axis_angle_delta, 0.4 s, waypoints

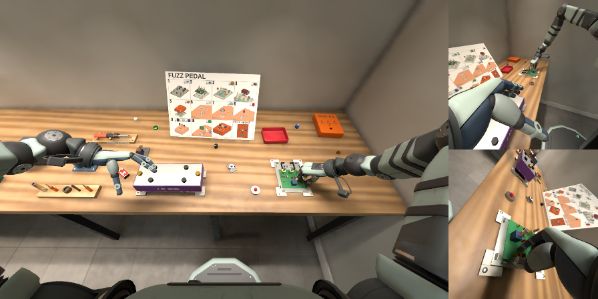R 455 -315 32, 1 0 -100, 50 87 1, 4, tips 12 28 105, 14 52 106, 6 38 59, -8 35 52. L 354 239 225, -56 -51 -66, -67 75 -1, 81, tips 13 10 103, 18 -89 104, 3 -89 105, -11 -90 102. Base. Head 0 52. Camera 130 0 644, 62 0 -78, 0 -100 0

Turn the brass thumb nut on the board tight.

right position: 0.0 0.0 0.0; gripper: 1.0; thumb: 0.2 -0.4 0.0; index: -0.2 0.5 0.0; middle: 0.0 0.0 0.0; ring: 0.0 0.0 0.0
left position: 0.0 0.0 0.0; rotation: 0.46 -0.89 0.02 0.1
base: 0.0 0.0 0.0
head: -0.1 0.0
